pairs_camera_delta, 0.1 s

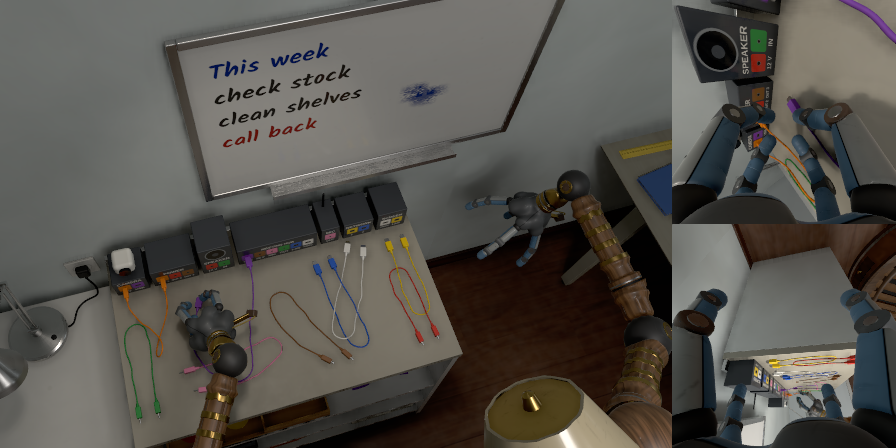R 461 28 1892, -53 45 72, -51 50 -70, 195, tips 0 -110 179, 109 0 179, 0 109 179, -109 0 179. L -371 232 1777, -43 -31 85, 80 29 52, 42, tips 0 31 179, 31 0 179, 0 -31 179, -31 0 179. Base. Camera 1755, 4 -47 -88

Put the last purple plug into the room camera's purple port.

R: position x=+0 y=+0 z=+0 thumb thumb_x=+0 thumb_y=+0 thumb_z=+0 middle middle_x=+0 middle_y=+0 middle_z=+0 ring ring_x=+0 ring_y=+0 ring_z=+0 | L: position x=+0 y=+0 z=-1 rotation rx=-0.1 ry=+0.8 rz=+1.5 grip=-1 thumb thumb_x=+0 thumb_y=+0 thumb_z=+0 index index_x=+0 index_y=+0 index_z=+0 middle middle_x=+0 middle_y=+0 middle_z=+0 ring ring_x=+0 ring_y=+0 ring_z=+0 | base forward=+0 left=+0 turn_left=+0.0
